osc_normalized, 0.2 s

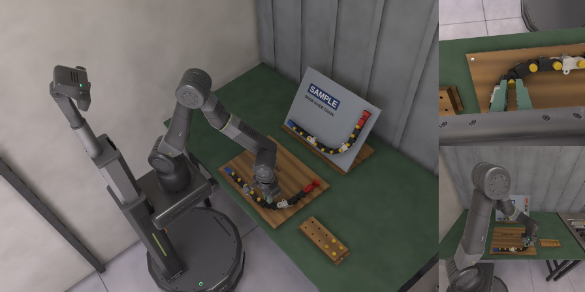R 280 -382 75, 0 0 -100, 1 100 0, 13. Base. Camera -203 -1047 1393, 29 59 -76, 80 -59 -15

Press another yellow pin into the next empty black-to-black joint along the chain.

[-0.001, 0.004, -0.011, 0.000, 0.000, 0.000, 0.86, 0.000, 0.000, 0.000]
